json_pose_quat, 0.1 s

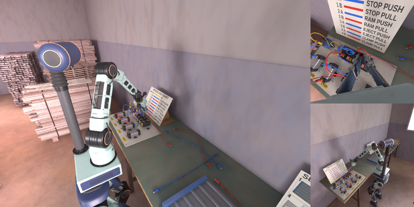R 488 377 185, 44 38 -82, 65 -76 0, 13. Base. Camera -15 -695 818, 45 78 -43, 86 -50 -2
{"arm": {"position": [0.488, 0.377, 0.185], "rotation": [0.105, -0.894, -0.330, -0.285], "gripper": 0.013}, "base": [0.000, 0.000, 0.000]}

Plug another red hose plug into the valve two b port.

{"arm": {"position": [0.468, 0.421, 0.165], "rotation": [0.131, -0.871, -0.355, -0.313], "gripper": 0.000}}
